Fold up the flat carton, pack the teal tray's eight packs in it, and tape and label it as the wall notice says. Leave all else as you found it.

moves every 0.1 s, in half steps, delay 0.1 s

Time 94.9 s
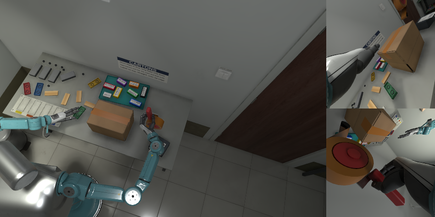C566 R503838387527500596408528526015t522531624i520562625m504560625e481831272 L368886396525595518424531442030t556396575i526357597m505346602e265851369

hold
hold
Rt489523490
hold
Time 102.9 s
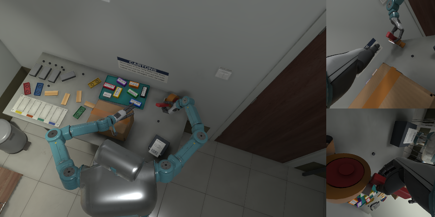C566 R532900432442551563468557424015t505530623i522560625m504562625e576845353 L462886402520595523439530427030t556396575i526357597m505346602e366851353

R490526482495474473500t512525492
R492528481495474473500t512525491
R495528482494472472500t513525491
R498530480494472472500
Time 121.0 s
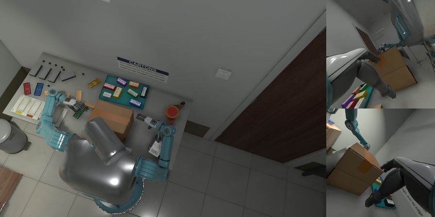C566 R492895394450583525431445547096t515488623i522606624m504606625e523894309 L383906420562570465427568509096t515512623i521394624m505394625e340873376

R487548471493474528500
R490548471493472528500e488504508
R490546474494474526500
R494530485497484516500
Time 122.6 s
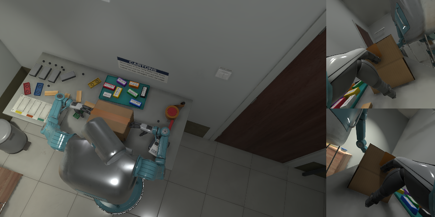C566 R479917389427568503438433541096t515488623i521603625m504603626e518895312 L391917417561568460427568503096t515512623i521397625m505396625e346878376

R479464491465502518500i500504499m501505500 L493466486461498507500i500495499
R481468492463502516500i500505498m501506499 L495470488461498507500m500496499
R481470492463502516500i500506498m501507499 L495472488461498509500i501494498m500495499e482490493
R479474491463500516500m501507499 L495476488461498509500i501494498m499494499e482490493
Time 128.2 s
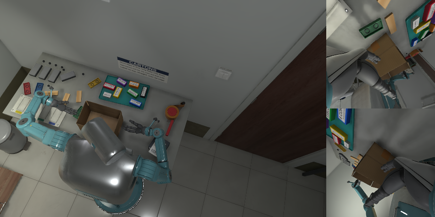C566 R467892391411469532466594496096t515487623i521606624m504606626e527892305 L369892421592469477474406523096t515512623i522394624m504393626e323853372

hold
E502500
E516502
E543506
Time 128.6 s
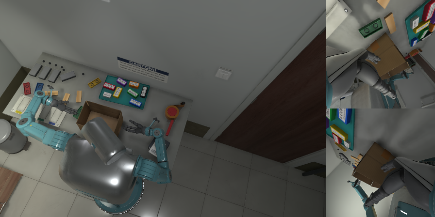C566 R467892391411468532465594496096t515487623i521606624m504606626e527893305 L369892421592469477474406523096t515512623i522394624m504393626e323853372

E576510
E607514
E630518
E642519
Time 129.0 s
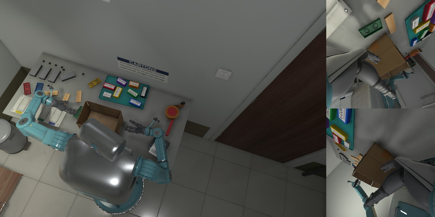C566 R467892391411468532465594496096t515487623i521606624m504606626e527893305 L369892421592469477474406523096t515512623i522394624m504393626e323853372

E641519
E628517
E603514
E570510
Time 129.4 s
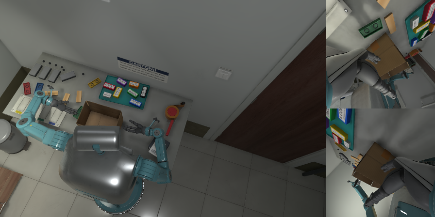C566 R467892391411468532465594496096t515487623i521606624m504606626e527893305 L369892421592469477474406523096t515512623i522394624m504393626e323853372

hold
hold
hold
hold
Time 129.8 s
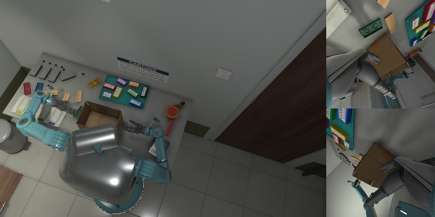C566 R467892391411468532465594496096t515487623i521606624m504606626e527893305 L369892421592469477474406523096t515512623i522394624m504393626e323853372

hold
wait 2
R518462494 L509504504516498500500
R536426489 L518510509532498502500
R545410487 L522510512538496504500
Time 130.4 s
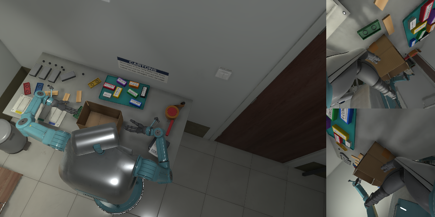C566 R470887391411468532465594496096t515488623i521606624m504606626e529892305 L371893422592471475474405515096t515512623i522394624m504393626e322853371

R545410487 L520508511538494506500e485480486
R545410485 L514506510538494506500
R545410485 L508504510538494506500
R545412487 L498496510537490508500
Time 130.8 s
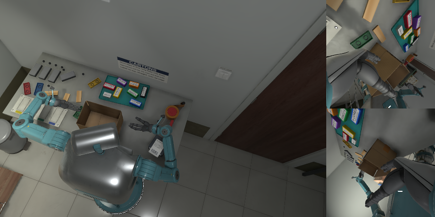C566 R480868387411469532466594496096t515488623i521606624m504606626e538887306 L374895424594482472477404487096t515512623i522394624m504393626e320849368

R545412487e538474520 L487486511534490511500e476462471
R543412486e536472522 L478464513528492520500e476454473
R538418487e536470522 L478446515520498526500e480452474
R527446492e523478514 L493438511512504532500e486456484
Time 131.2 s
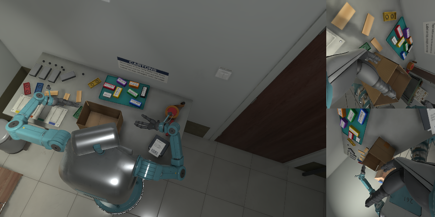C566 R489849385411469532466594496096t515488623i521606624m504606626e547881310 L371890427597499475489408463096t515512623i522394624m504393626e315842363

R511480497 L509438506508508535500
L516434500505510536500
L514430493503510536500
L505426487501508537500
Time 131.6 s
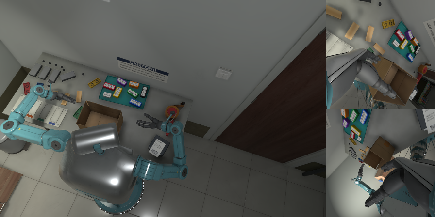C566 R491845384411469532466594496096t515488623i521606624m504606626e550878311 L373878427592525470511410458096t515512623i522394624m504393626e313835361

L496420483499506537500
L485412478499502537500
L480412474497502536500
L484442481498502524500
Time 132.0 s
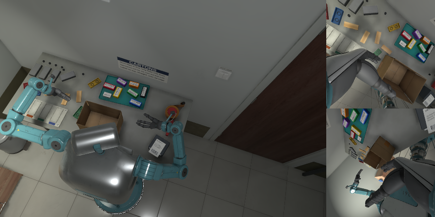C566 R491845384411468532465594496096t515488623i521606624m504606626e550878311 L370859422579552467537417458096t515512623i522394624m504393626e313831362

L494476492
hold
hold
hold
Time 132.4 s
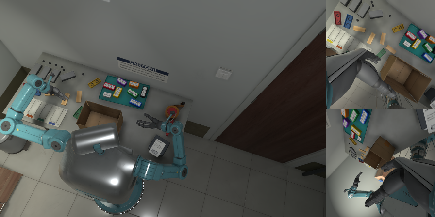C566 R491845384411468532465594496096t515488623i521606624m504606626e550878311 L369856421576555466540419458096t515512623i522394624m504393626e313830363

hold
L502500500
hold
L502500499
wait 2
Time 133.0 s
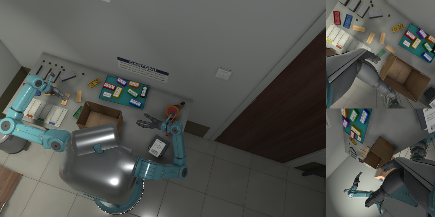C566 R491845384411468532465594496096t515488623i521606624m504606626e550878311 L370856421576555466540418458096t515512623i522394624m504393626e313830363

hold
B501497498
B506488490
B513476479
B519464468
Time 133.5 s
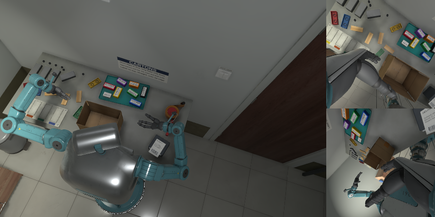C566 R495844383411469534466594497096t515488623i521606624m504606626e552878310 L375857423576554465539418457096t515512623i522394624m504393626e316830365

B523455461
B526450457
B526450457
B523454460
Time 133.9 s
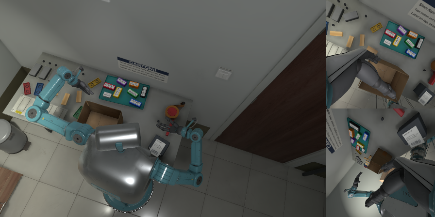C566 R527845379416468544465594501096t515488623i521606624m504606626e572878300 L412856433571555456534418453096t515512623i522394624m504393626e343830381

B519462467
L496500498500500500500 B514473476
B507487488
L494502502
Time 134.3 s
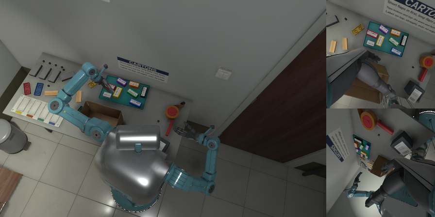C566 R551845372420468552465594504096t515488623i521606624m504606626e590878289 L442856437566555449530419450096t515512623i522394624m504393626e371830394

hold
hold
hold
hold
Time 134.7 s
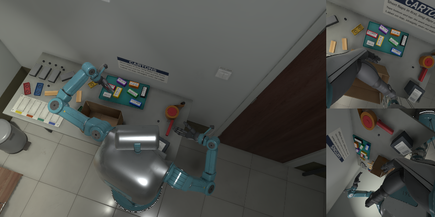C566 R550845373420468552466594504096t515488623i521606624m504606626e590878289 L440856437566555449529418450096t515512623i522394624m504393626e372830394

hold
hold
R500504500e508498494 L500504500
R502516500e520496484 L502516500e504528504
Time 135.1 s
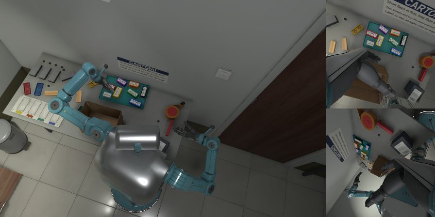C566 R550845373420468552465594504096t515488623i521606624m504606626e591878288 L440857437566555449529418450096t515512623i522394624m504393626e372830394

R502532502e528502478 L500530502e506550506
R500544502e528510478 L500544502e508566506
R500554502e524518478 L500554500498500500500e510574506
R502552500e520522482 L502552500e510572506
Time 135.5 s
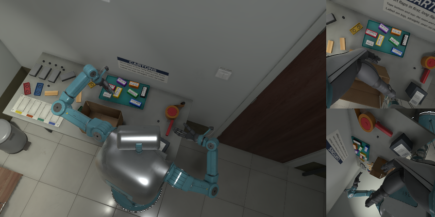C566 R550854373420468552465594504096t515488623i521606624m504606626e596880283 L441866438566555449529418450096t515512623i522394624m504393626e373843395

R502548500e518524486 L500548500e510568506
R500544500e516524490 L500544500e510564506
R500542500498500500500e516524492 L500542502e510560506
R500540498e516524492 L500540500e510560506
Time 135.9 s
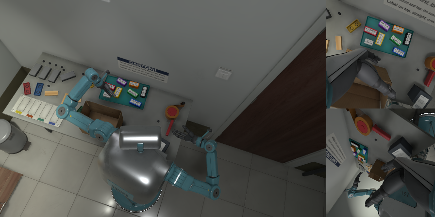C566 R550863373420469552465594504096t515488623i521606624m504606626e599884282 L441874438566555449529418451096t515512623i522394624m504393626e375854396

R500540500e516524492 L500540500e510562506
R500540500e516524492 L500540500e510562506
R500538500e516522492 L500540500e510560506
R500538500e516518490 L500538498e512560506
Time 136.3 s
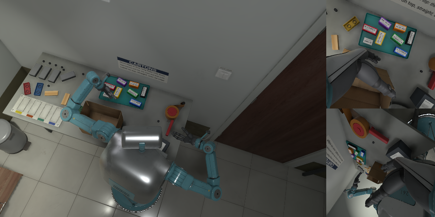C566 R550871373420469552465594503096t515488623i521606624m504606626e602889280 L441883438566555449529418451096t515512623i522394624m504393626e377867397

R498532498502500500500e518512492 L500530498e512556508
R498518498e520504494 L500518498e510544510
R500504498e514494496 Le506522506
L498500500502500500500
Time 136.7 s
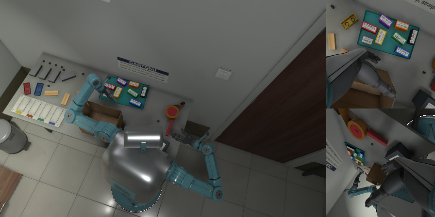C566 R550876372420468552465594504096t515488623i521606624m504606626e607891278 L441888437566555449530418450096t515512623i522394624m504393626e379880399

hold
hold
hold
R512502502506494486500 L520504518510506490500t500495501i500505501m500505499e494490498
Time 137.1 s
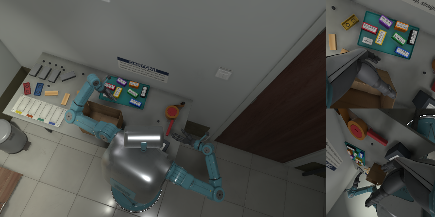C566 R550876372420468552465594504096t515488623i521606624m504606626e607890278 L441888437566555449530419450096t515512623i522394624m504393626e379880399

R526504502514486474500 L537504535520514480500e494484502
R534506503519484468500 L547502543524518476500t500496501m500505500
R534506501517484468500 L549500543526516476500
R532506499517484468500 L549498539528516478500
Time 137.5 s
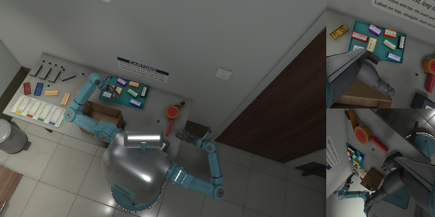C566 R555878372411479541482598512096t515488623i521606624m504606626e609889281 L448888444568553450513424437093t515508624i522399625m504399625e379877400

R532504501517484468500 L549498537528518478500e510504514
R532504501519484468500 L553496535528518480500e512504516
R530504501519484468500 L555494533530518481500e512498518
R530506501517484468500 L558488527530518483500
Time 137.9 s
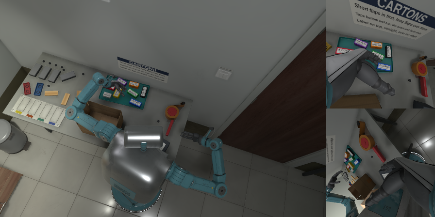C566 R562879372404496529503597523096t515488623i521606624m504606626e611887285 L459887452570553452494438422093t515507624i522399625m504400625e381877403

R530506501517484468500 L560484523530518483500
R532504501517484468500 L566478515530520485500
R530504499517486468500 L568472505528522486500
R528504500516486470500 L570468493528522490500
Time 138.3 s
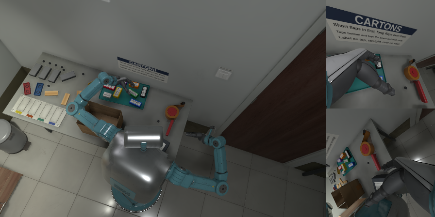C566 R569881371403519517524589538096t515488623i521606624m504606626e613884288 L474883455568556453473460412093t515507624i522399625m504400625e383870409

R526504500516486472500 L570464483526522492500
R526504498516486472500 L577460467526522494500
R528504498517484470500 L581456451528522498500
R528504498517484468500 L579460439530522507500
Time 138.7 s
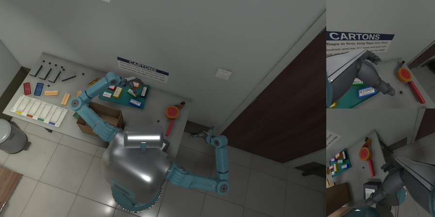C566 R574883371407535511535579550096t515488623i521606624m504606626e614882289 L488876450563562454459476412093t515507624i522399625m504400625e388870415

R528504498517484468500 L573466437530522511500
R528504498517484468500 L565476439530520513500
R528504498517484468500 L557486441530518515500
R528504498519484468500 L549494447530518517500
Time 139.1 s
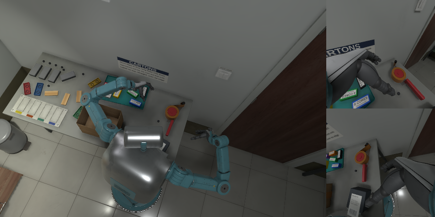C566 R581884370417555505545562564096t515488623i521606624m504606626e614880289 L502870438551576460447492416093t515507624i522399625m504400625e403874426

R528506498519484468500 L543500453530516519500
R526506496517486468500 L539506459530516520500
R526504496517486468500 L535512465530514520500
R526504496519484468500 L531518469528514520500
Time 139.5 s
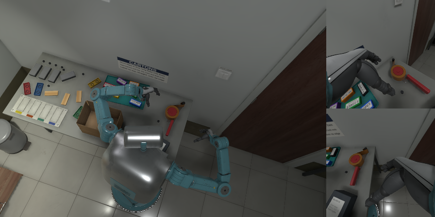C566 R587886370431572505550542576096t515488623i521606624m504606626e615878286 L510871428535590474438501422093t515507624i522399625m504400625e418872434

R526506498519484468500 L526520474528514520500
R526506496517484468500 L524524478528516520500
R526506496517484468500 L520528482528516520500
R526506496517484468500e490502472 L518532486528514520500
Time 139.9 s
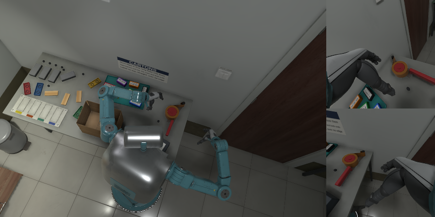C566 R594888369449586508547520586096t515488623i521606624m504606626e614876281 L515876424519598491429507430093t515507624i522399625m504400625e431869437

R526508496517484468500 L516534490528514522500
R526508496517484470500 L512538496528516522500
R526508496517484470500 L508540500528516522500
R526508496519484468500 L504544506526518522500
